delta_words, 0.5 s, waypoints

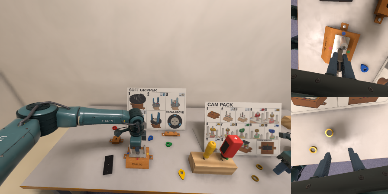R 615 523 236, 1 100 0, 100 -1 9, 45. L -42 505 336, 0 100 1, 3 -1 100, 11. Base. Head 3 31. Camera 594, 0 51 86, 100 0 0

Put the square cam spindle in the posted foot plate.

R right 0 L down 4 tipaway 0 open 14 B500500500
